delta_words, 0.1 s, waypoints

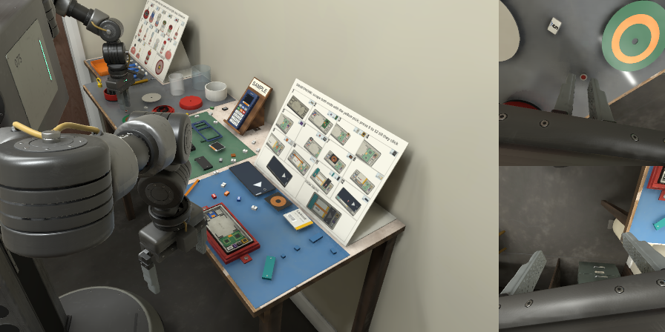R -131 618 520, 0 100 0, 63 0 78, 110. L -474 769 1428, 0 100 0, -35 0 -94, 19. Base. Camera 797, 0 60 80, 100 0 0

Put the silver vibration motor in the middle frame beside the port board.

R right 0 tipaway 0 L right 2 down 6 near 2 ccw 2 B500500501
